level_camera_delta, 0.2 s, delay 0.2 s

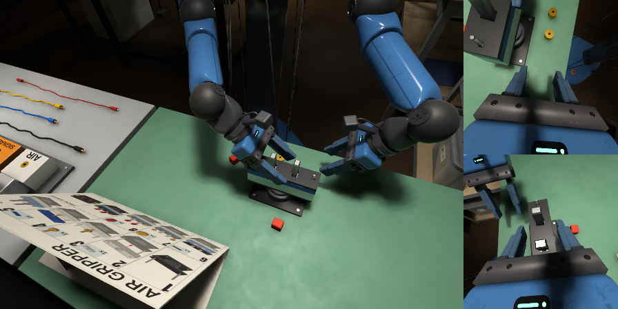R 80 468 308, 70 64 -32, -42 0 -91, 61. L 202 513 351, -53 82 24, 37 -3 93, 53. Base. Camera 1433, -7 80 60, 100 8 0

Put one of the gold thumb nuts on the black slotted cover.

R489464503500500500500 B500500500
